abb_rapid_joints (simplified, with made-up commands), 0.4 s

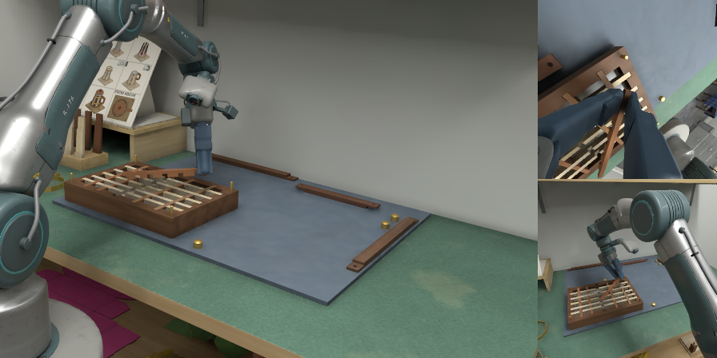R joints -14 40 75 -15 87 -116, 592 78 106, -28 -33 -90, -66 -62 43, 9. Torso joints 78. Base. Camera -371 -696 506, 80 51 -32, 55 -83 6
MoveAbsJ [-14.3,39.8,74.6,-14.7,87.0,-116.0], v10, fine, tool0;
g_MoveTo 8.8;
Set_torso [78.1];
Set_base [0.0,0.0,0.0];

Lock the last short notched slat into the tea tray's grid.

MoveAbsJ [-24.8,40.2,74.1,-22.7,80.7,-134.1], v300, fine, tool0;
g_MoveTo 0.0;
